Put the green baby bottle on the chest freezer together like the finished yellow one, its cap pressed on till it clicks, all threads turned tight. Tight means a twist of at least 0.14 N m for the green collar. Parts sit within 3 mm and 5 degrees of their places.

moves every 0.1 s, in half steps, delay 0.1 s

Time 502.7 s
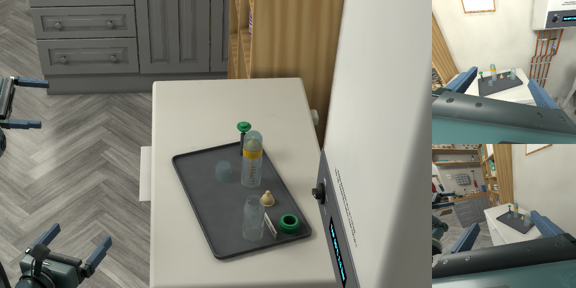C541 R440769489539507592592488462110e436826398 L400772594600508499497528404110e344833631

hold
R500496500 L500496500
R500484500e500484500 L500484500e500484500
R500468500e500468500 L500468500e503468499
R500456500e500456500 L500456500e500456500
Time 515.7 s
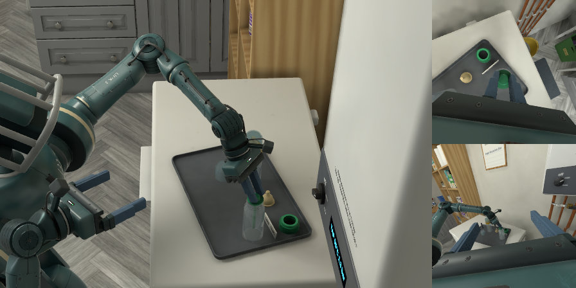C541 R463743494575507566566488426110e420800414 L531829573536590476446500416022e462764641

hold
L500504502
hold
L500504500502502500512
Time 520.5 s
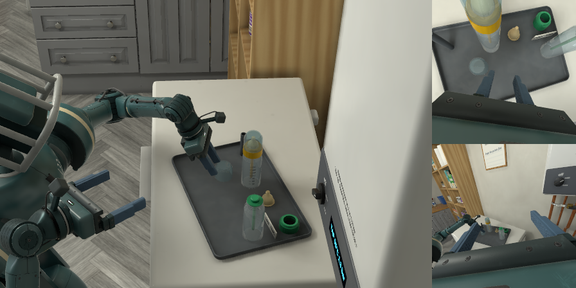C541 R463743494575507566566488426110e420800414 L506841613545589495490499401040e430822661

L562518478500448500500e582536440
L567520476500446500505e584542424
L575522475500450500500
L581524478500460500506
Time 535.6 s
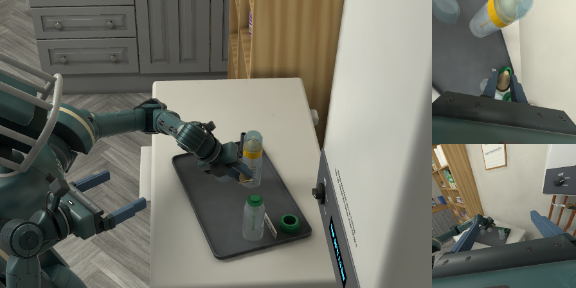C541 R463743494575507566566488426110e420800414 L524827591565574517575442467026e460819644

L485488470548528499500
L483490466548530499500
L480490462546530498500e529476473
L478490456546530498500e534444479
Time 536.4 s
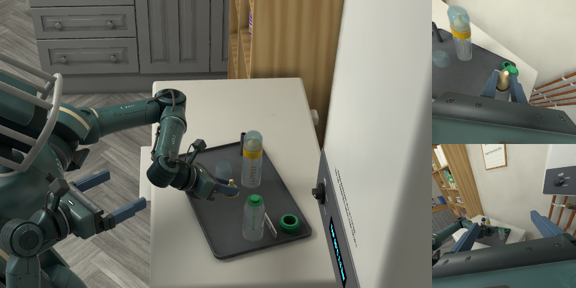C541 R463743494575507566566488426110e420800414 L515822574579553530543487410026e474799632

L478496460512508501500e521432452
L486498479e509466469
L497498494e503488492
Le500500502
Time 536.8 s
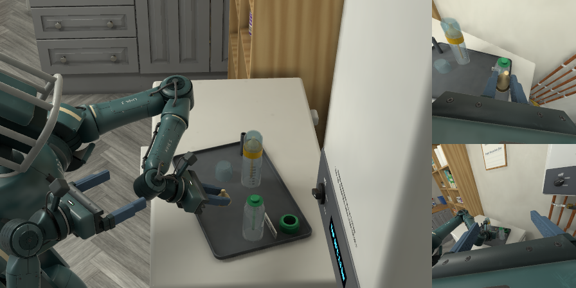C541 R463743494575507566566488426110e420800414 L510821566581549531535501406026e479783623

hold
L504500502
L525500510500500498500e493480511
L550500521e486474521
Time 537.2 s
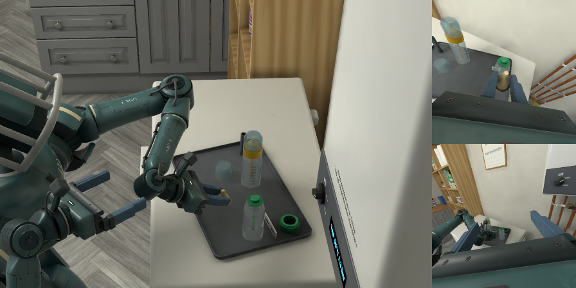C541 R463743494575507566566488426110e420800414 L510821566581550531535500406026e479783623

L568500527e483484529
L573502531e485502529
L568504529e487506527
L552510523
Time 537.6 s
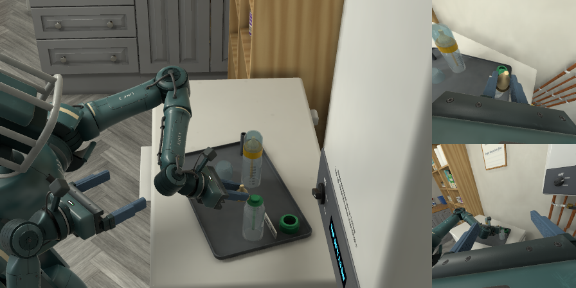C541 R463743494575507566566488426110e420800414 L524821571582549531535500407026e476780628

L529518511
L508526503
L500526500
L500520500
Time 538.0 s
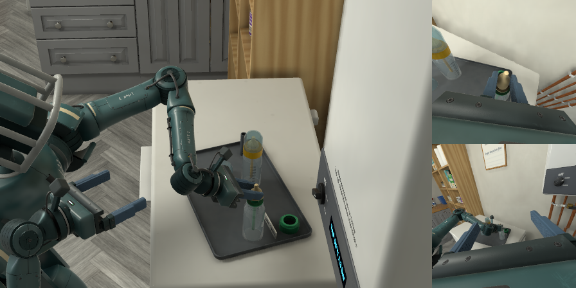C541 R463743494575507566566488426110e420800414 L531825574582549531535500406026e475782630

L498518500
hold
L500516500502500504509
hold
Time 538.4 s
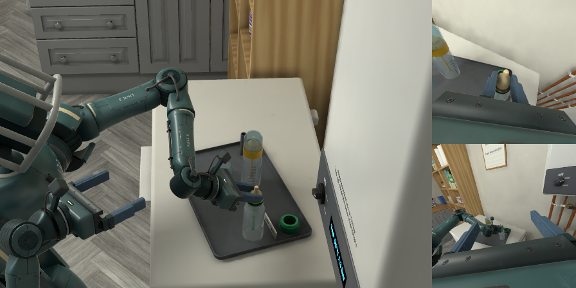C541 R463743494575507566566488426110e420800414 L531827574582548531535499406028e475783630

L500502500500500502509
hold
hold
L500502500500500500518
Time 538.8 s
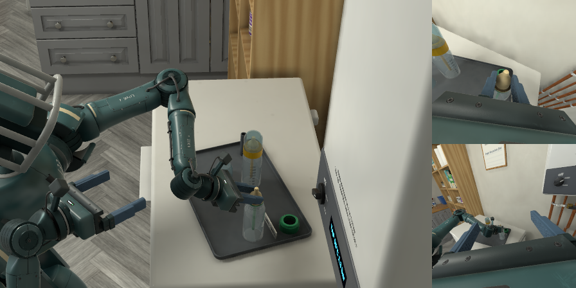C541 R463743494575507566566488426110e420800414 L531828574582548531535500406030e475783630

L498500500
hold
hold
hold
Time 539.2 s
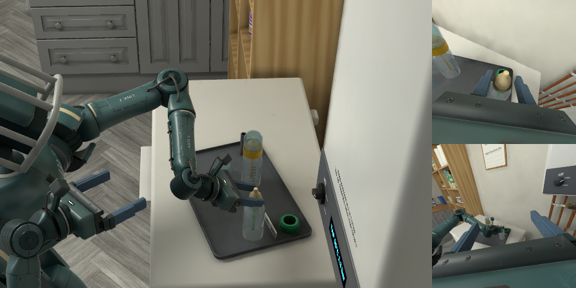C541 R463743494575507566566488426110e420800414 L531828574582548531535500406048e475783630

L479486492
L459470484498500502500
L467458487495500510500
L488454497492498521500
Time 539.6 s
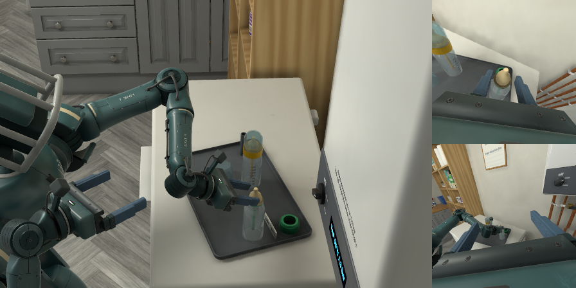C541 R463743494575507566566488426110e420800414 L527825572582549530535500406048e475782629

L523452512487498533500
L550460521484500541503
L560486524481500546500
L560516522479500550505
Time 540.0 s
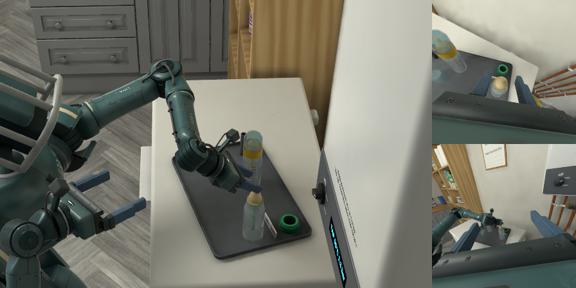C541 R463743494575507566566488426110e420800414 L531815574568569526536500407051e473777633

L556552519479500550500
L555576517481500546505
L549590513484500541500e526530462
L543594510486500537506e526534454
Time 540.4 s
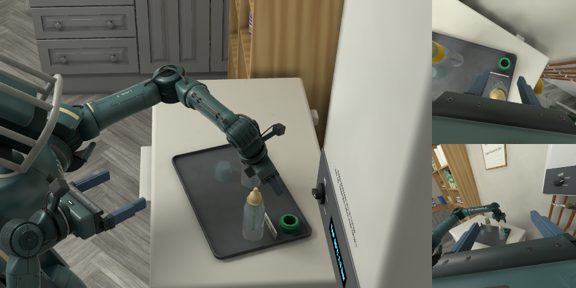C541 R463743494575507566566488426110e420800414 L543824578537592514536500407061e475781629

L539594512487500535500e525540448
L537592512487500533500
L527574507489500527500
L516556504494500522500
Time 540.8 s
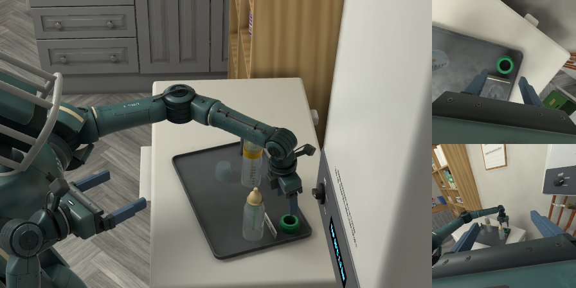C541 R463743494575507566566488426110e420800414 L552844580510599503536499407067e481789617

L506528503497500512500
L502510502
hold
hold
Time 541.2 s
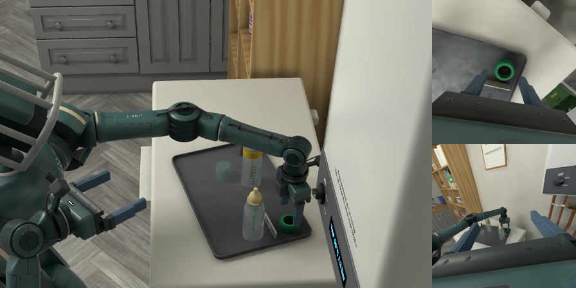C541 R463743494575507566566488426110e420800414 L554852581499600499536499407067e484793607

L500518498
L500536498
L500544498502500498500
L500542500
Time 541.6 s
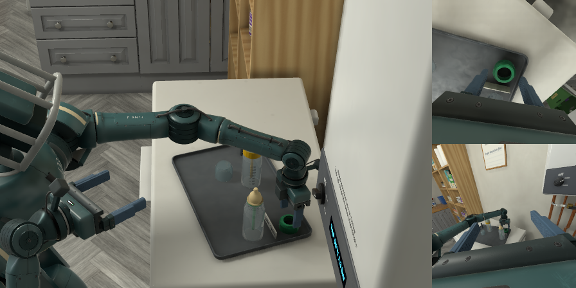C541 R463743494575507566566488426110e420800414 L554855581500600499536500407067e484795606

L500532500
L500522500
L500510500
L500504500
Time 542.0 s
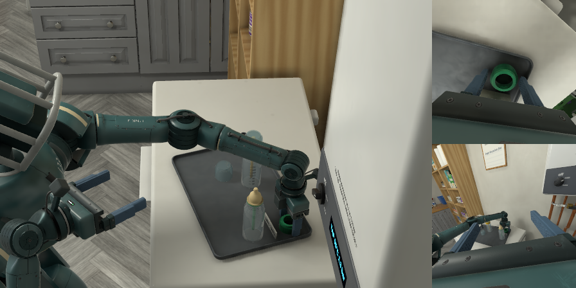C541 R463743494575507566566488426110e420800414 L554862580500600500536500407067e484799606

hold
L500500500500500500482
hold
hold
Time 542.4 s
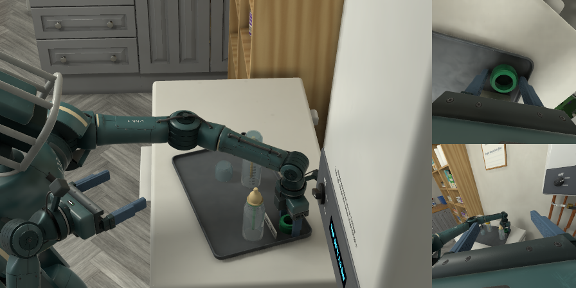C541 R463743494575507566566488426110e420800414 L554863580500600500536500407062e484799606

hold
hold
hold
L500500500500500500494
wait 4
R517516512500498500495 L500474500500486500500
R534536527500498502487 L498446500498470500500
